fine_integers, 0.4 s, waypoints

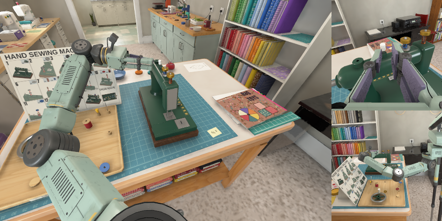R 755 -115 251, -35 -93 -14, -93 36 -11, 18. Base. Head -17 43. Camera 235 -25 482, 70 -22 -68, -30 -96 0
75528,-11475,25128,9515,-15404,9673,1817,0,0,0,-3002,7518

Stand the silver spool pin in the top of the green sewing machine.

76407,-4853,20298,9246,-20882,8247,1760,-4,15,0,-3002,7519
